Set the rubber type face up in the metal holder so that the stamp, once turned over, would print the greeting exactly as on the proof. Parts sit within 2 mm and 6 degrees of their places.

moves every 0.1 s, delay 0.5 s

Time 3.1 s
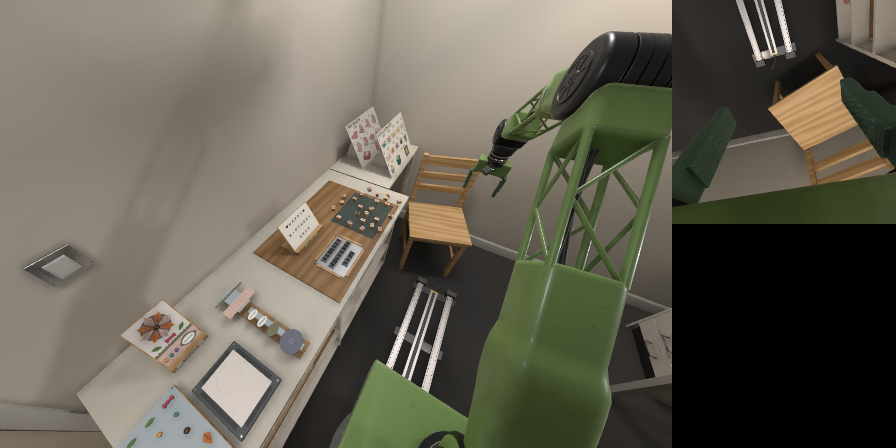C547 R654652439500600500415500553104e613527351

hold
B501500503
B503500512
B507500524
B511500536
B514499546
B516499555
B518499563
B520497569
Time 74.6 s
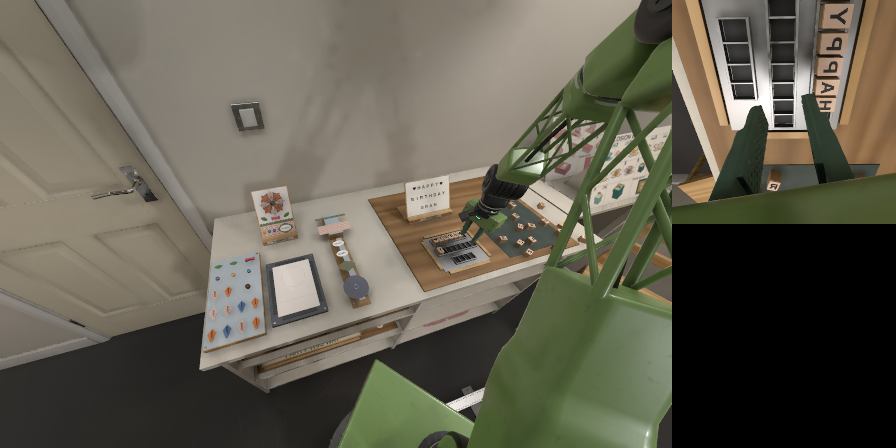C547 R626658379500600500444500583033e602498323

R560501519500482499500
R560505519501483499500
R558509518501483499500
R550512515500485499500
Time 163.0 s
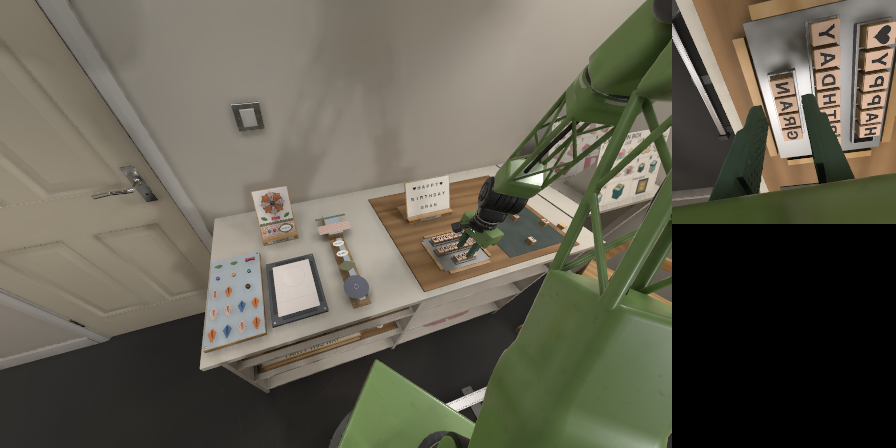C547 R613657364499600497458502591033e594491316

R542500514499469507500
R543500514500469508500
R543500515501469509500
R542500514502469509500
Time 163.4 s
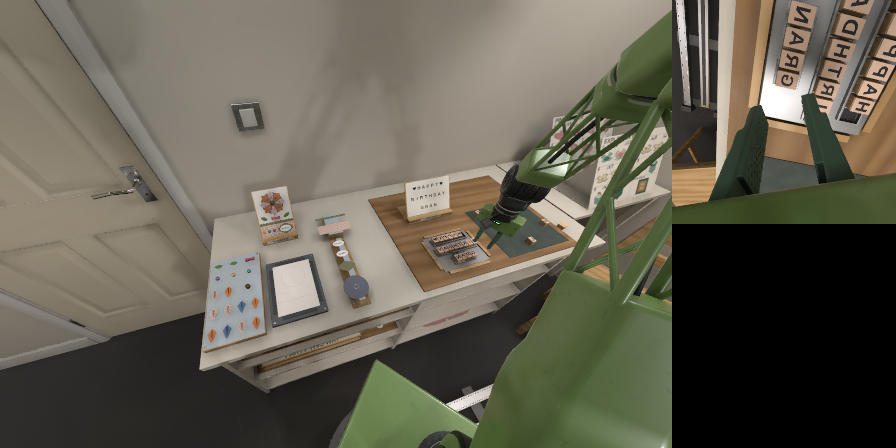C547 R630655369494599491424501565033e606497319

R543501515503468509500
R544500515503468510500
R544500515504468511500
R544500515506469512500
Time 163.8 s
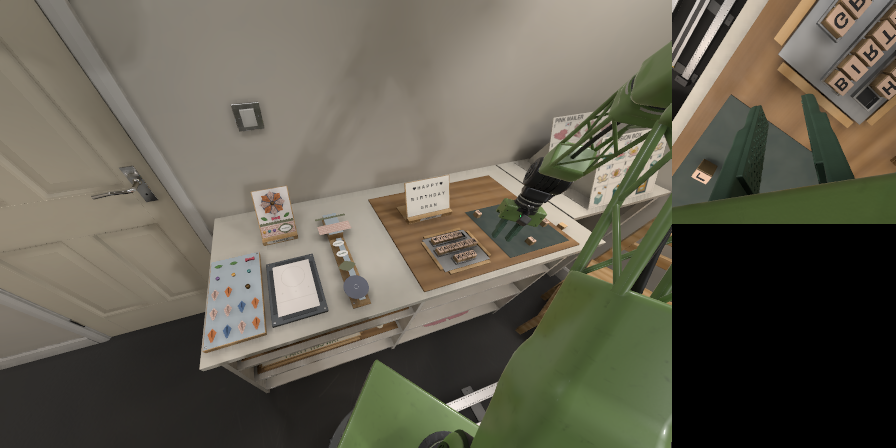C547 R649655375487598486403490522033e619505323

R544500515507469512500
R546501516508468512500
R546501517509467513500
R546500516510468513500
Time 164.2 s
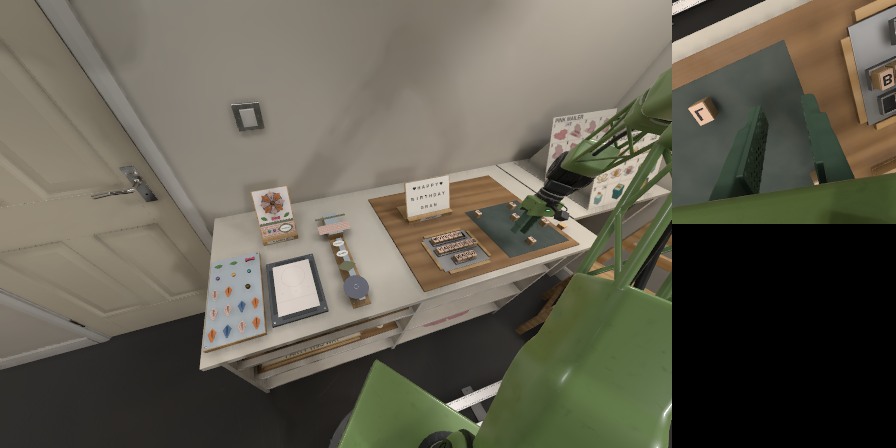C547 R668655382479596482407475474033e633516327

R546500516511468513500
R547500517512468513500
R547503518513468514500
R543510516513471513500
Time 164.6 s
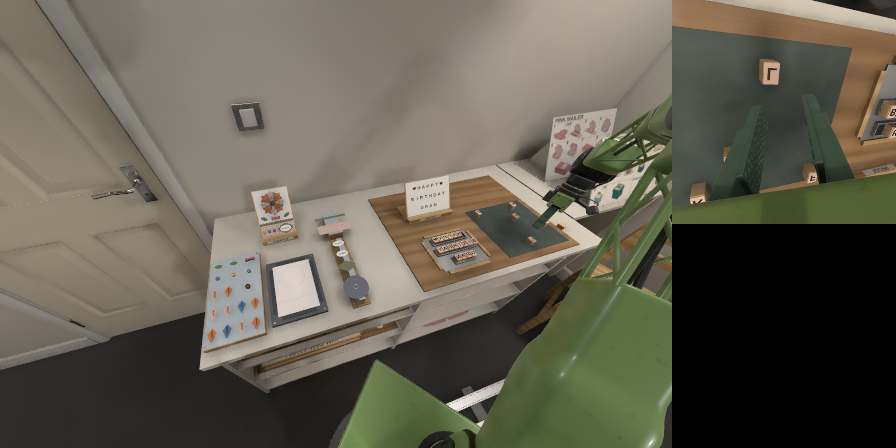C547 R688655389470593480436465431033e647530331

R539517514512474511500
R535518513511476510500
R533517513511479510500
R526513510509483508500
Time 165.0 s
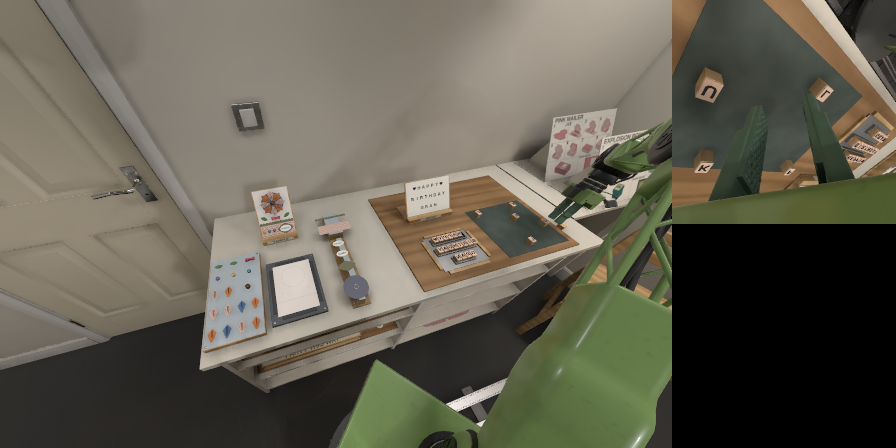C547 R709654396461590479484471406033e663551335

R517510507506489505500
R508506504504494502500
hold
hold
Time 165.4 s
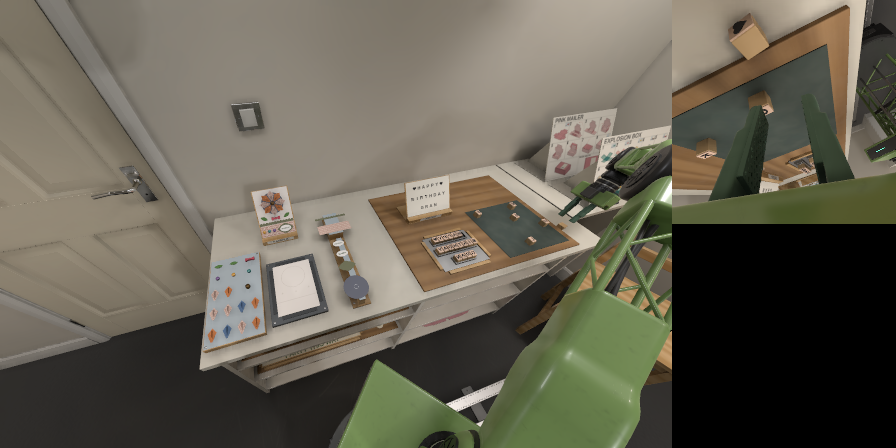C547 R727660402454586478526490404033e676578340

R500500500
hold
R500502500
R500506500
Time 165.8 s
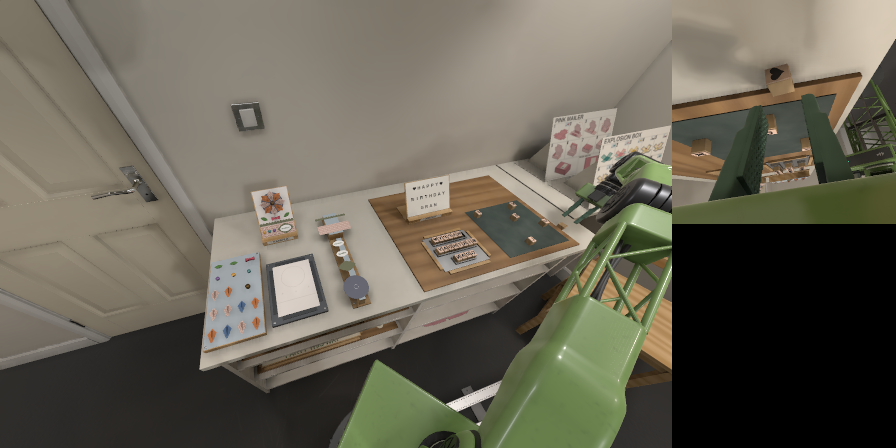C547 R733664404452585479540500409033e679590341

R499511500
R498513500
R498513500
R499513499
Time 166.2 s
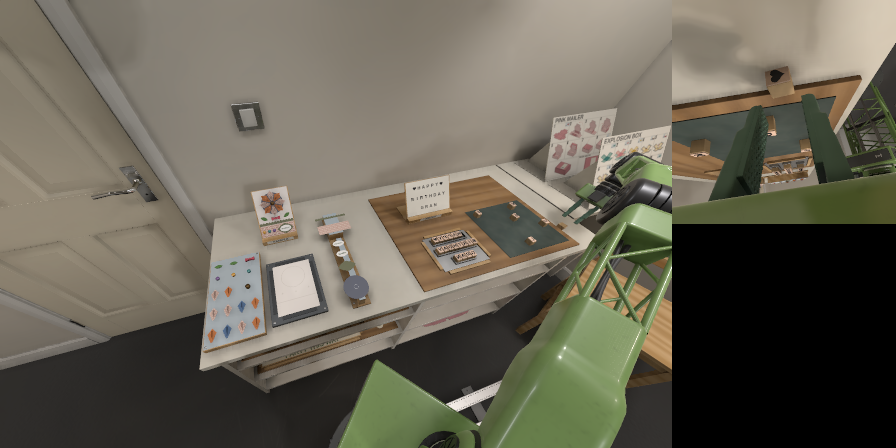C547 R733664404452585479540500408033e680590341

R499511499
R499507500
R499504500500500500467
hold
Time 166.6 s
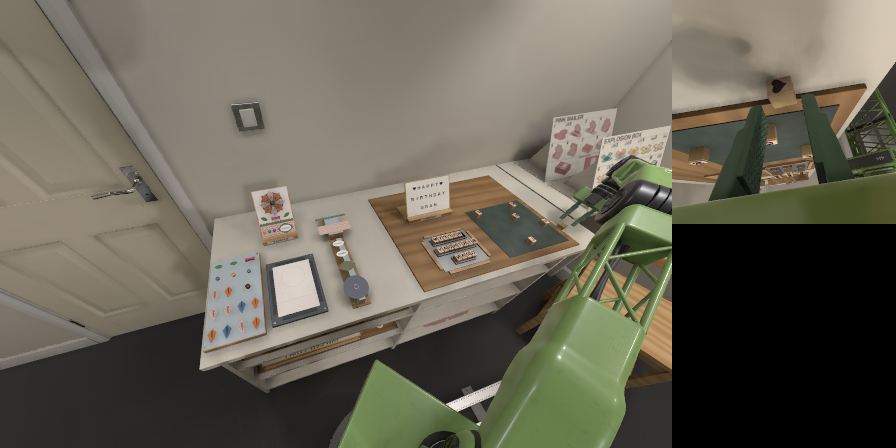C547 R733669404452585479540500408033e680591341

hold
hold
hold
hold
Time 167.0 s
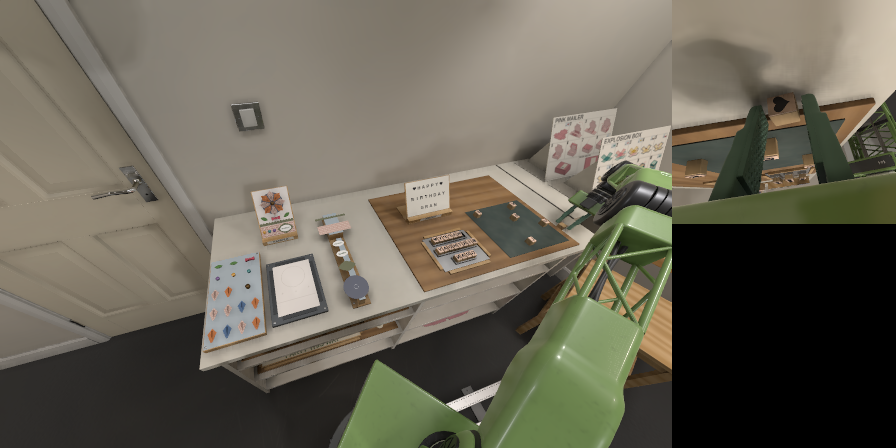C547 R732673404452585479540500408033e680592342

R500495500
R501488500
R500480500499501500500
R499475501498502499500
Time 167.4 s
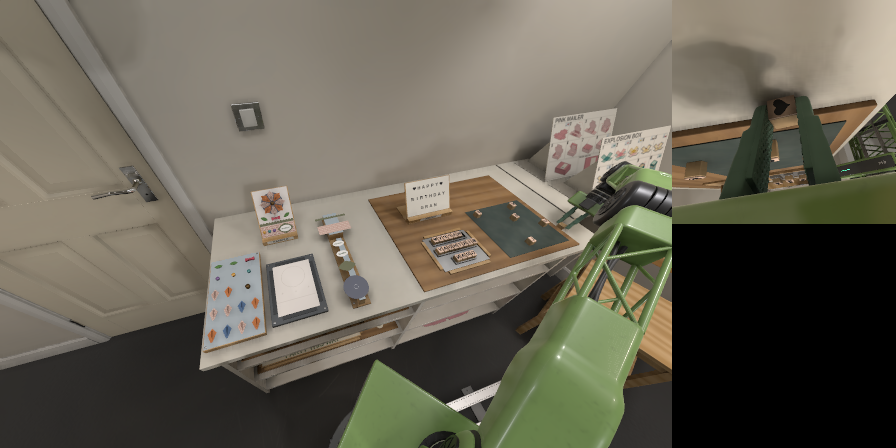C547 R732673404452585479540500408023e680592342

R497472503494503496500
R494473505488506492500
R490481508482511487500
R488492511478514482500
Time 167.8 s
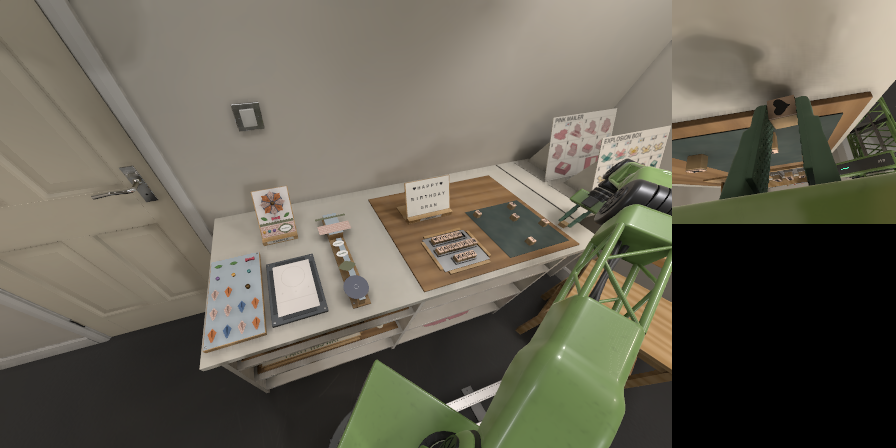C547 R732668404452585479540499408023e679590341

R488499512477515478500
R487501513478516475500
R487498513480515472500
R488499513482514470500
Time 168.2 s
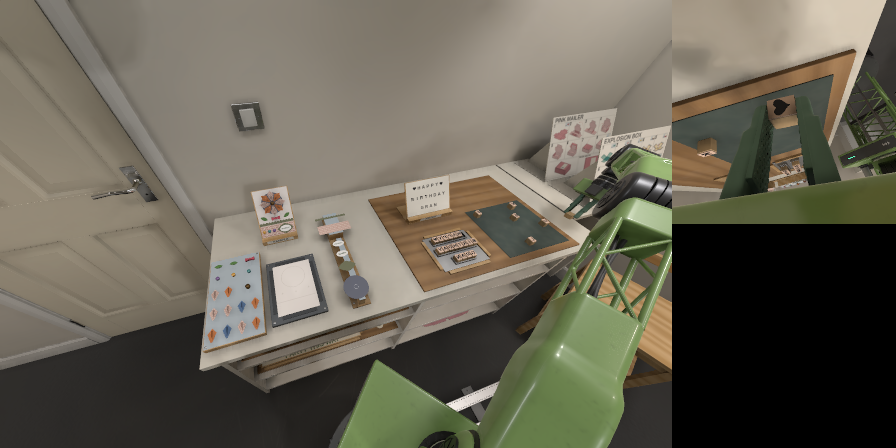C547 R730657406459586469529480406023e674586345

R488499514485514469500
R488498514488514468500
R488498515491513467500
R489497515493511466500
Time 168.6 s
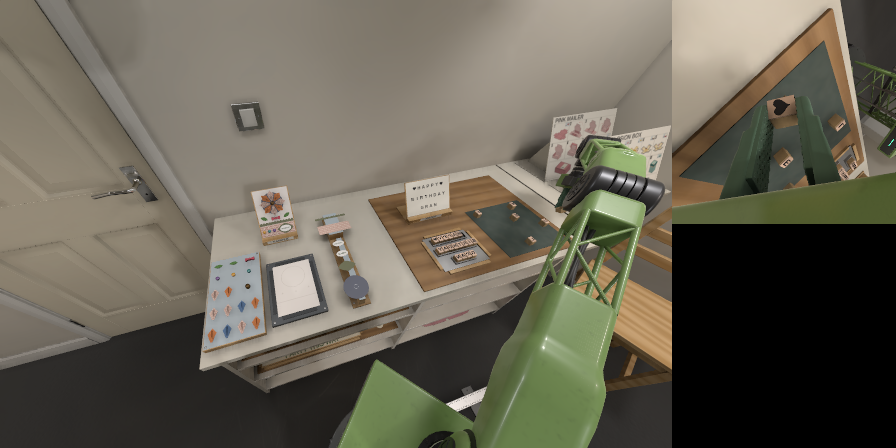C547 R724657412481583448492446416023e663589357

R489499516495510464500
R488504516497509464500
R489508515500507467500
R491510513501505472500
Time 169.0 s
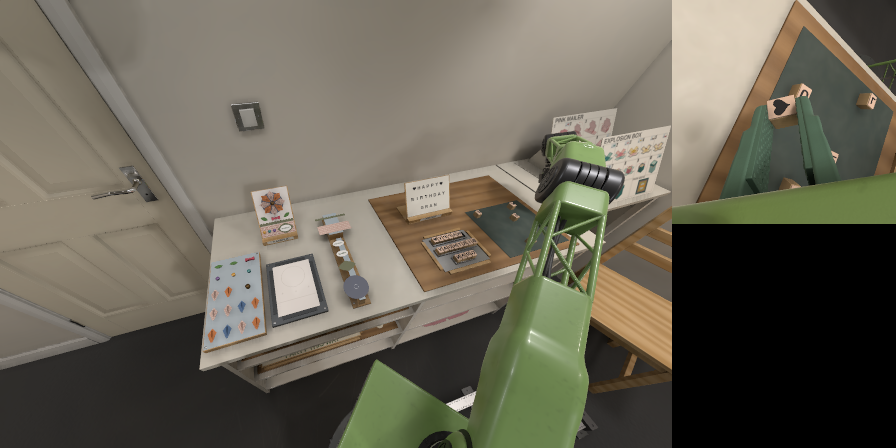C547 R719656418506574434448446434023e650589366

R494510510502503479500
R496509506502502487500
R498508503501501493500
R499513501
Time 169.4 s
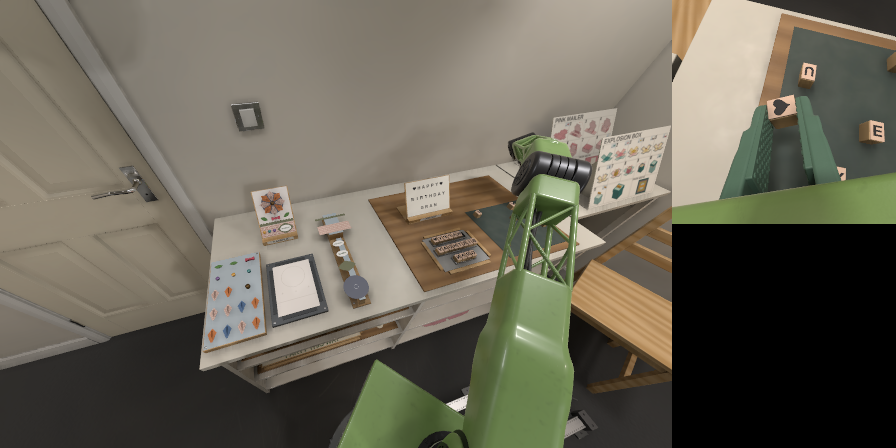C547 R714657425533560427419479446023e638588373

R500516500
R500514499
R500512500
R500507500
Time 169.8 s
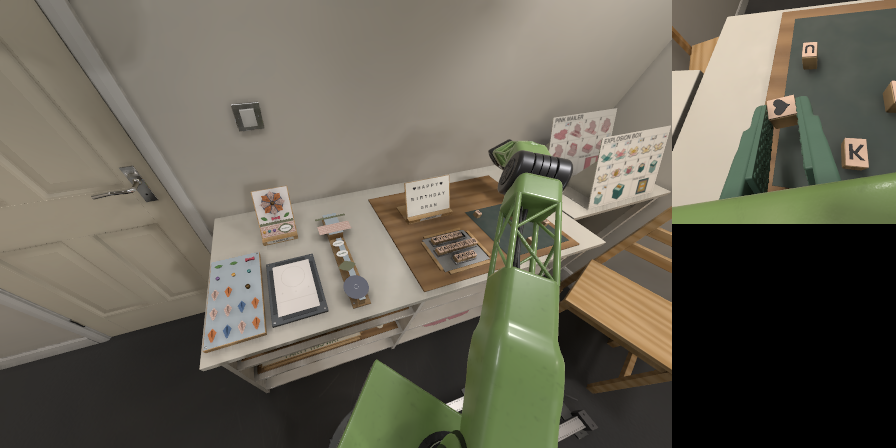C547 R712661428544553427414500448023e634591377

R500503500
R500501500
hold
hold
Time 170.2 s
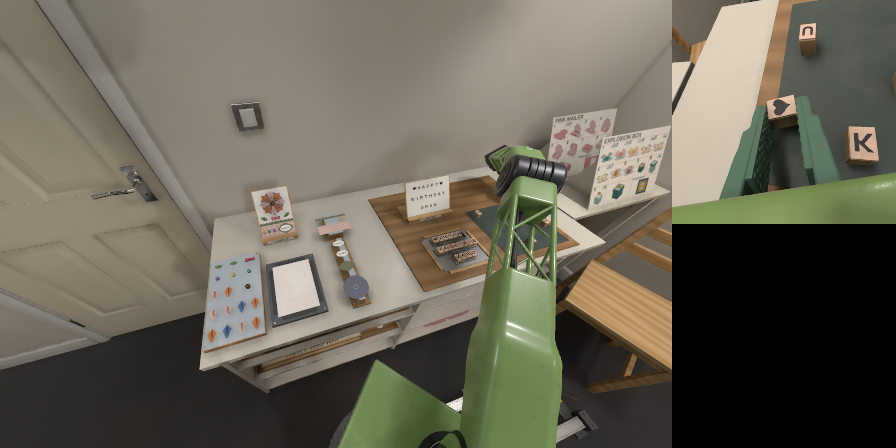C547 R712668428544553427414500448023e634595378

R500500500500500500510
hold
hold
hold
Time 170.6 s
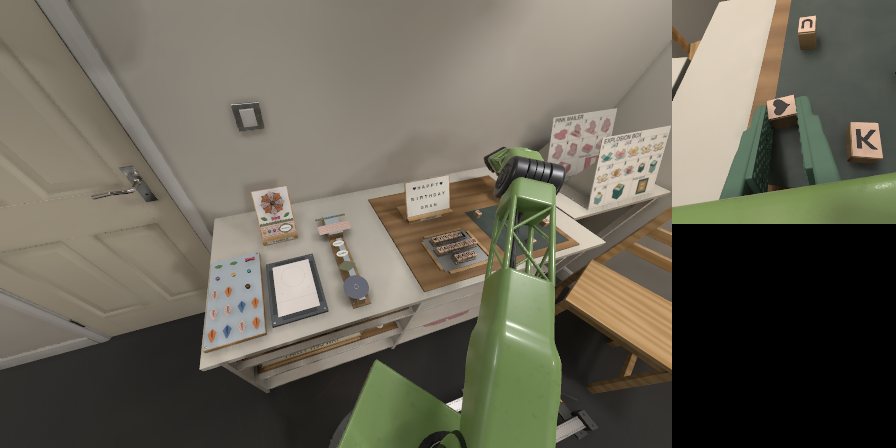C547 R712668428544553427414500448023e634595378

R500499500
R500493500
R500485500
R500477500502500501500
R500475500504500504500
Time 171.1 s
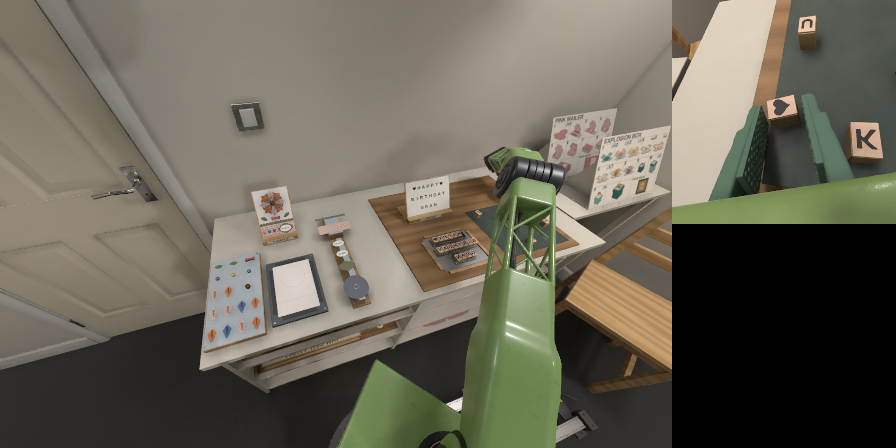C547 R712668428544553427414500448033e634595378

R500482499508499510500
R500494500513498516500
R498501500521499520500
R497506501527500523500
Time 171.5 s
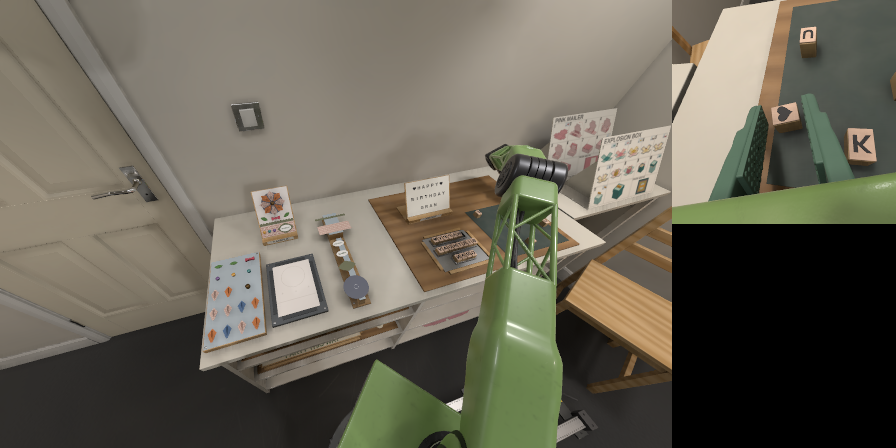C547 R712662428543554428414500448033e634591376

R498506502531501522500
R498506504533503519500
R498507504530504514500
R499509504525505509500
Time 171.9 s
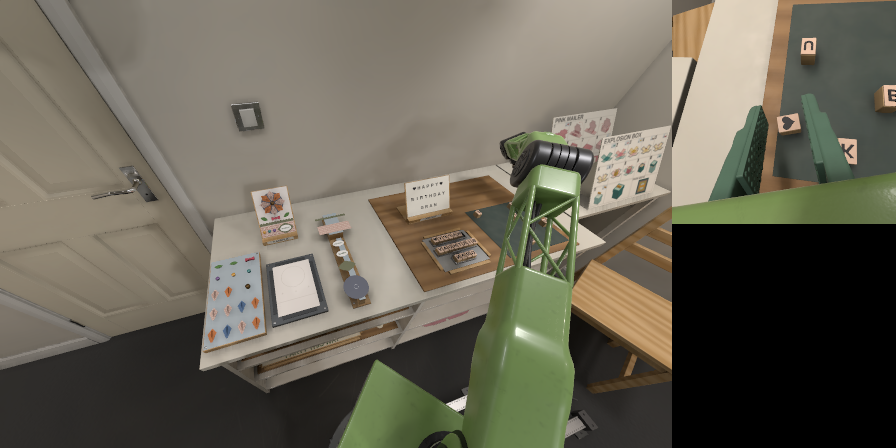C547 R712659428531575442416492446033e637576369

R499511504518504506500
R500507502511503503500
R501505501505502501500
R500502500
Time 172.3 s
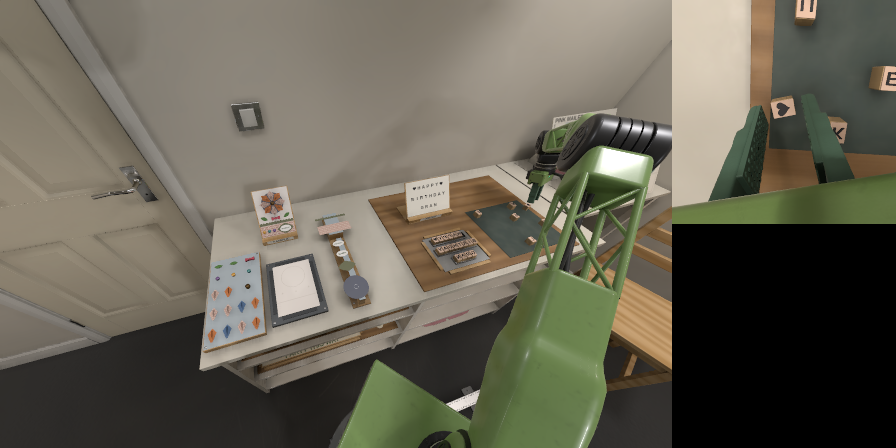C547 R711661429506598481417495445033e645556354

hold
hold
R499505500
R499509501
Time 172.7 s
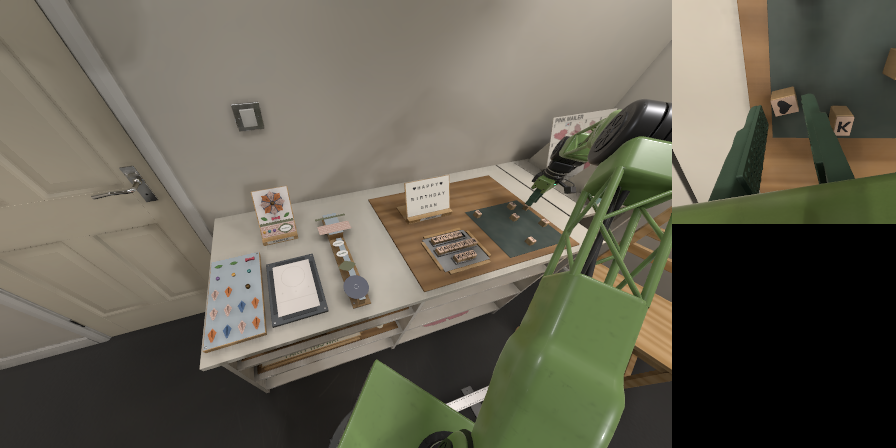C547 R711665430500600499414500449033e648550348

R500512501
R500512500
R500509500
R500504500500500500467
R500501500
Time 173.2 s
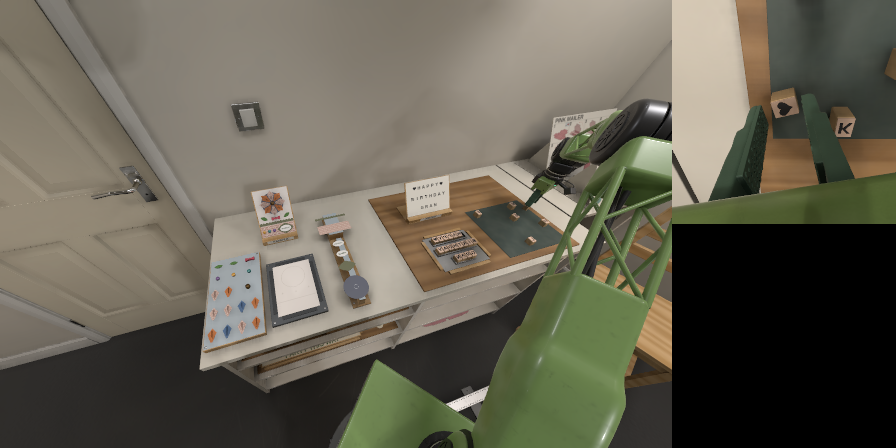C547 R711665430500600500414500449033e648550348

hold
hold
R500499500
R500492500
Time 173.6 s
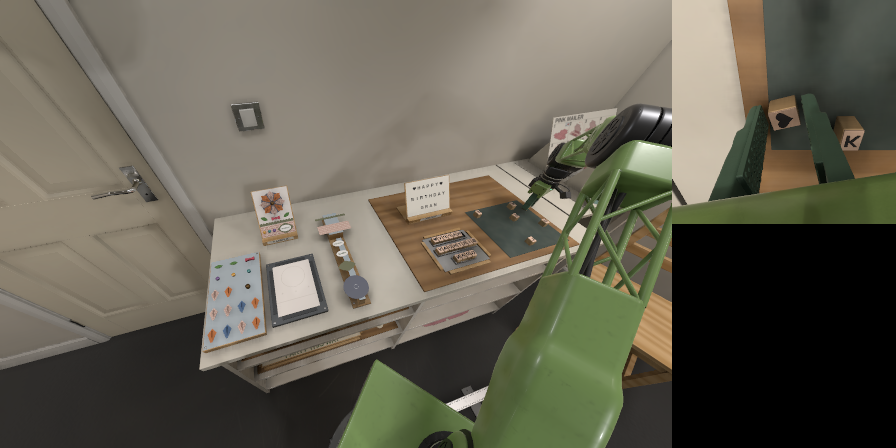C547 R711670430500600500414500449033e649553349

R500484500
R497477499500498500500
R493475497500496501500
R483480492500493500500
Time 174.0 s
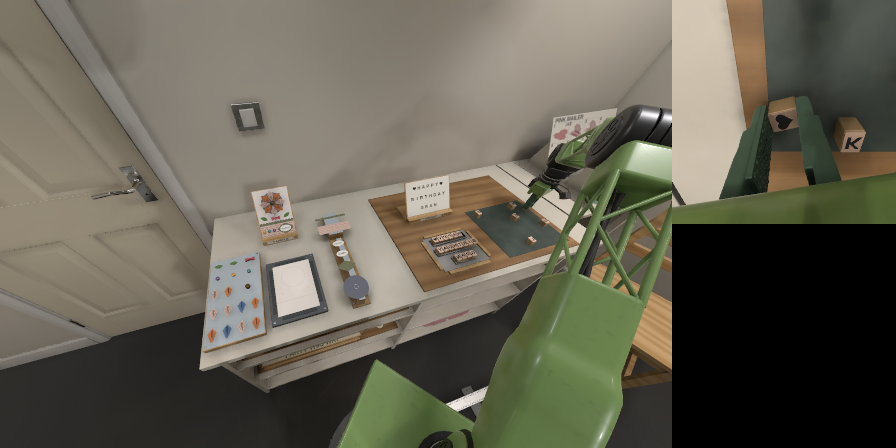C547 R711671430500600500414500449023e649553349

R472489487500488500500
R460496482500483500500
R453499477500480500500
R448499476500478500500
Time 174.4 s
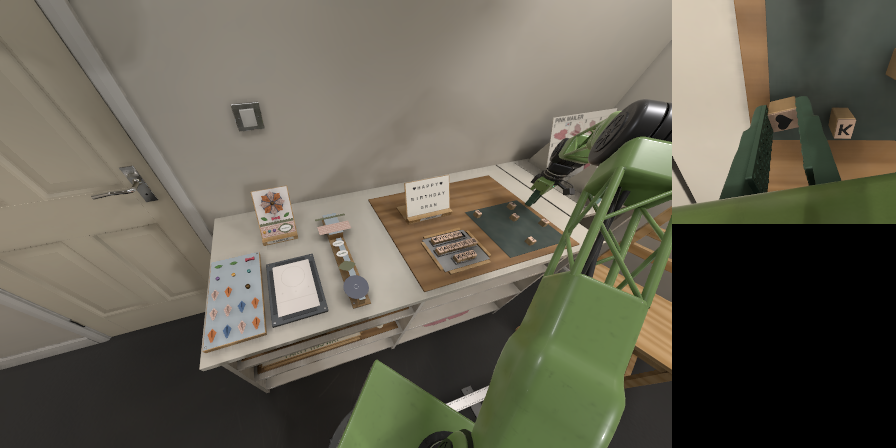C547 R710663430500600500415500447023e646547347

R448499476499477501500
R449499476499477501500
R449499476500478501500
R448500476500478500500
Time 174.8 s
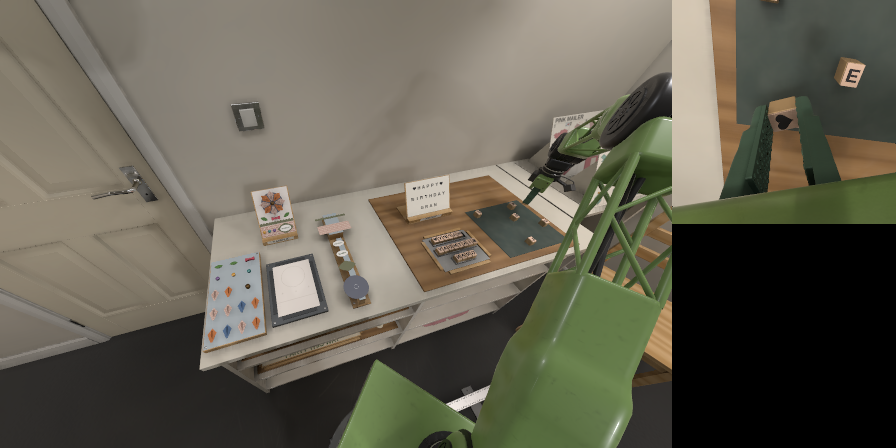C547 R696659423500600500428501430023e636533342

R448500476499478500500
R448500477499478500500
R449500477499477501500
R449500476499477501500
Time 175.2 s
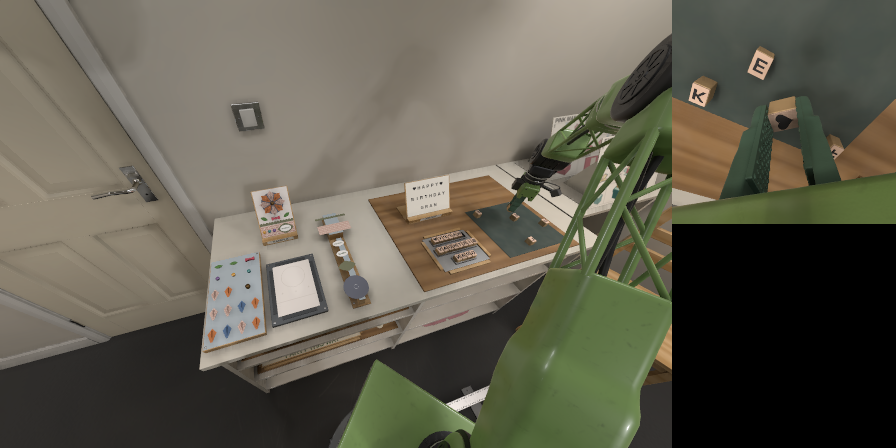C547 R673659413500600500457500410023e624519337

R450500477500479501500
R457504480500482500500
R466509484500485500500
R477510490500490501500
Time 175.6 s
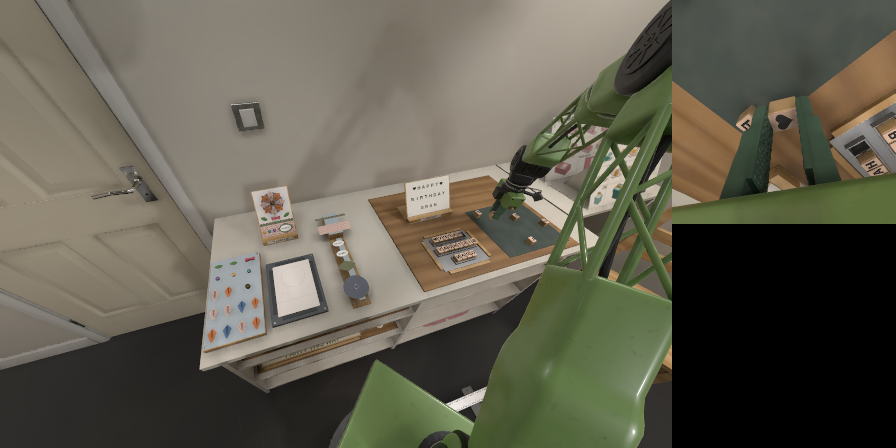C547 R650659402501600500489500401023e611509333

R486507493500494501500
R493504497499497500500
hold
R500500500500500500500
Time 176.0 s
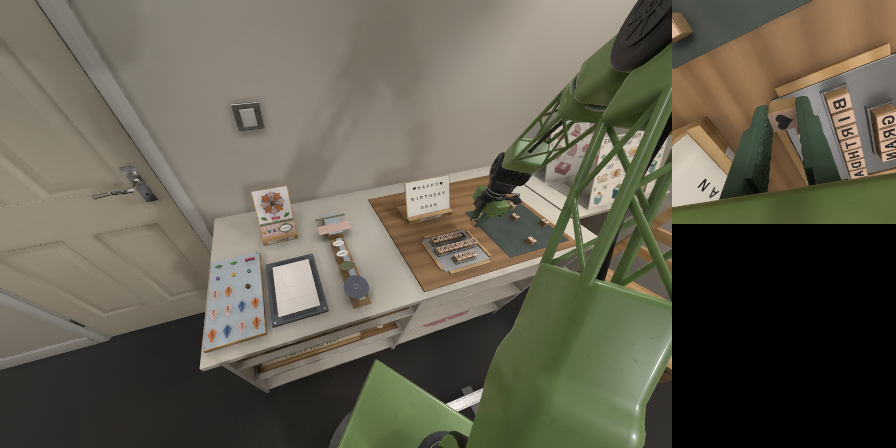C547 R629660393501600500520500402023e601503330

R501500500
hold
hold
hold
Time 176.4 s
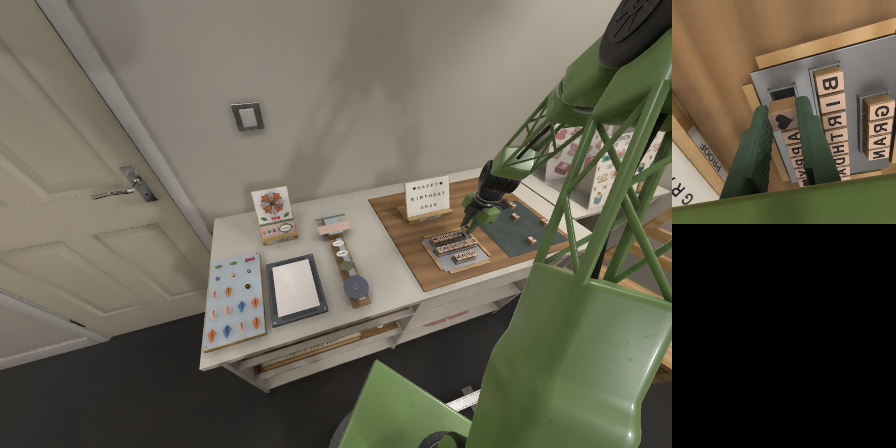C547 R624663391500600500528500404023e599503331

R500505500
R500510500
R500511500
R500508500
R500507500
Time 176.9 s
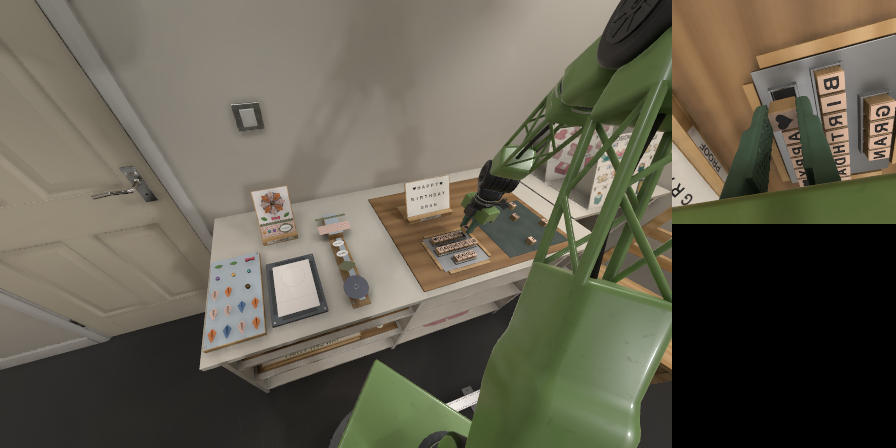C547 R624663391500600500528500404023e599503331

R500506500
R500506500
R500506500
R500504501
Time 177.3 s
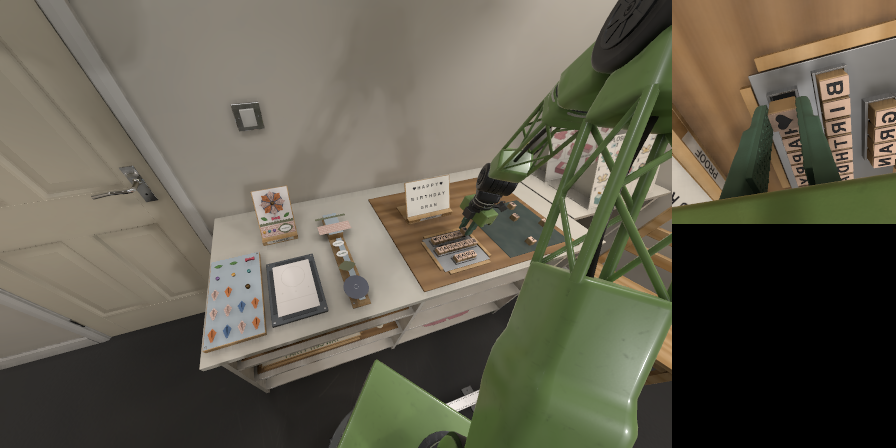C547 R624666391500600500528500404023e600506334

hold
hold
R500500500500500500510
hold
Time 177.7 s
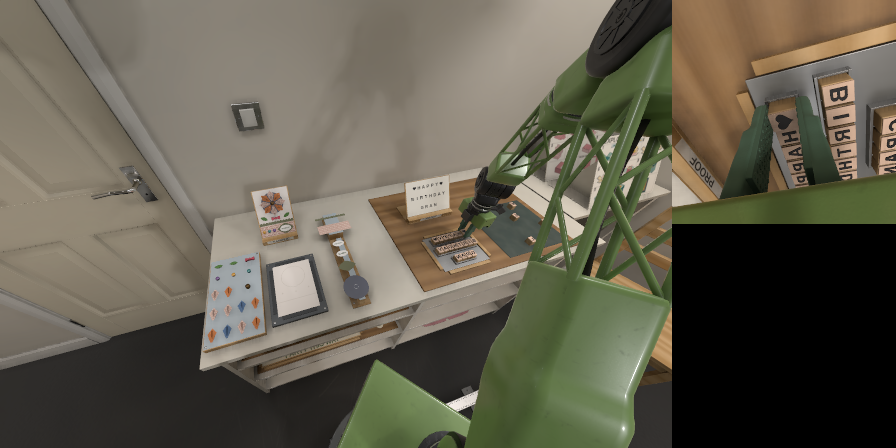C547 R624669391500600500528500404023e601507335

hold
hold
R500499500
R500492500
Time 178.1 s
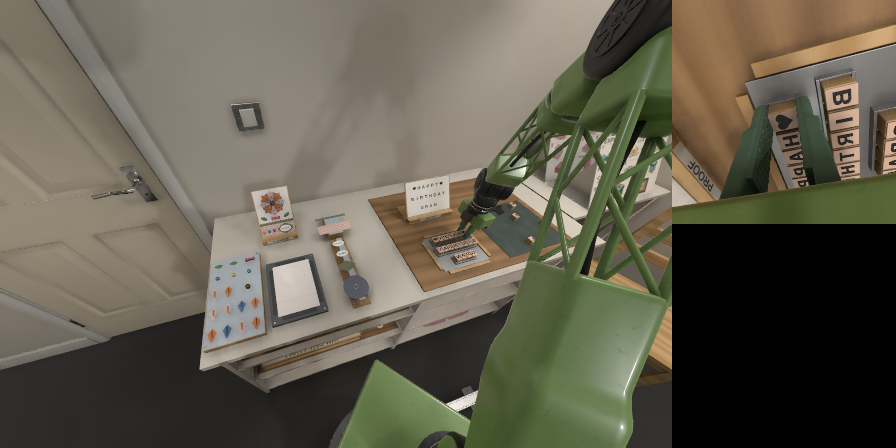C547 R624670391500600500528500404024e601508336

R500484500
R500476499
R500471498
R501468496
R502467493
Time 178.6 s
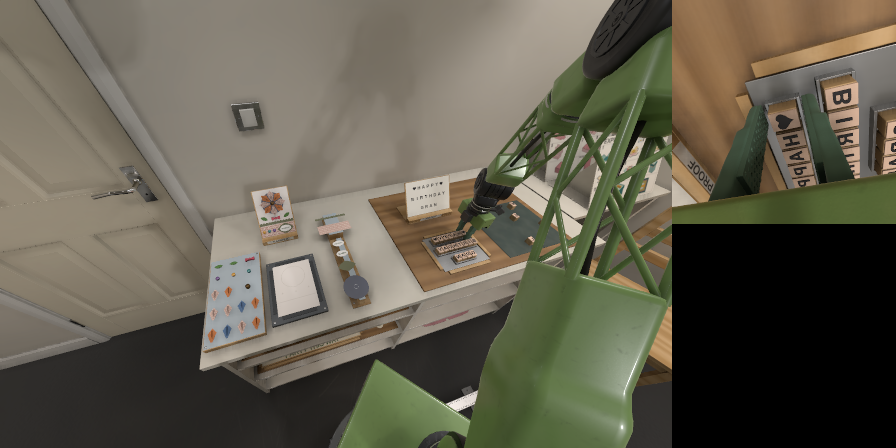C547 R624669391500600500528500404033e600507335

R503470490
R503474489
R503481490
R503487491
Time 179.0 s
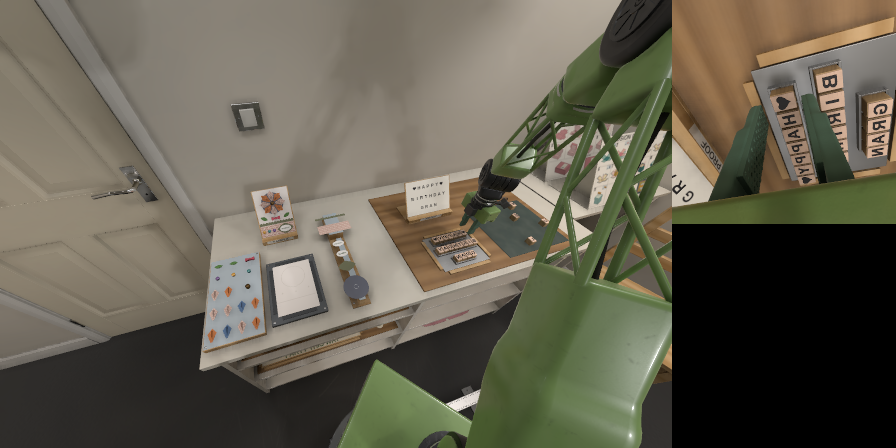C547 R624658390500600500528500404033e598500327

R502492494
R501496496
hold
hold
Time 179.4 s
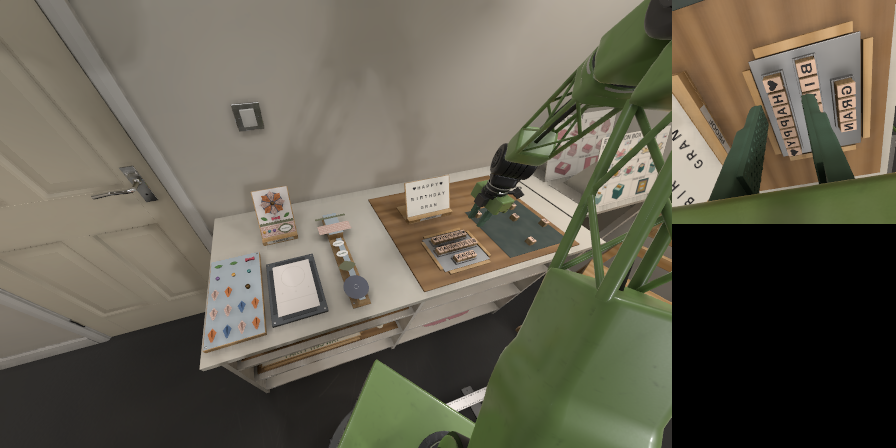C547 R625645386500600500528500404033e595493318

hold
hold
hold
hold
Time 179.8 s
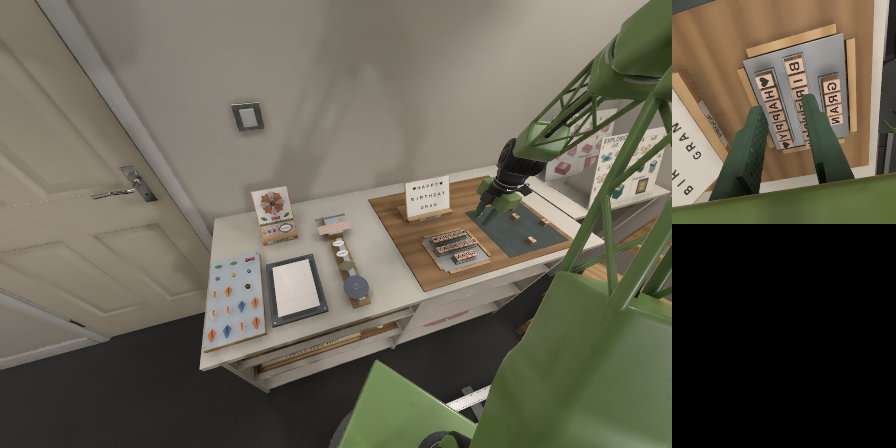C547 R626642384500600500528500404033e595491315

hold
hold
hold
hold
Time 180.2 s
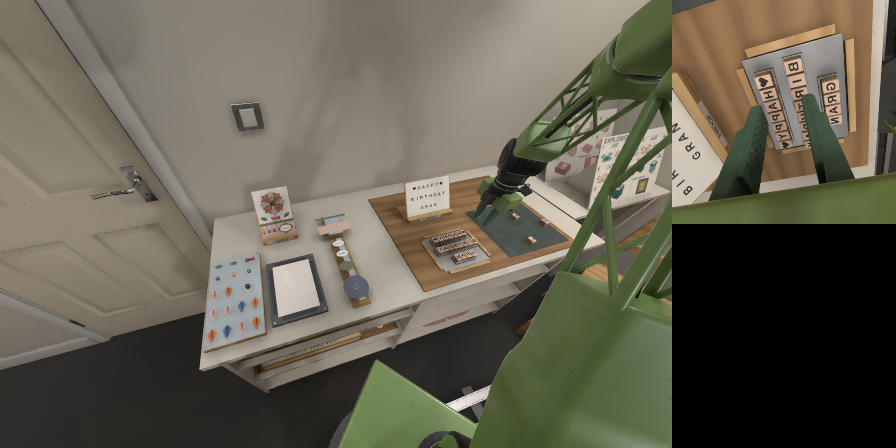C547 R626642384500600500528500404033e595491315

hold
hold
hold
hold
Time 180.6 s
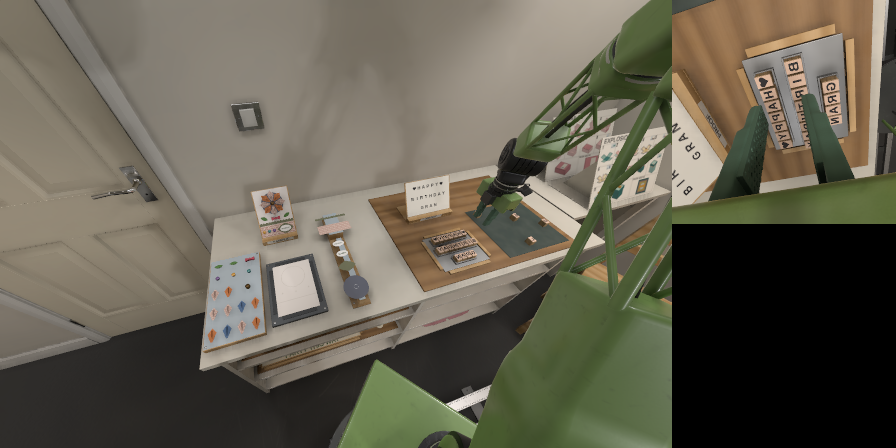C547 R626642384500600500528500404033e595491315

done
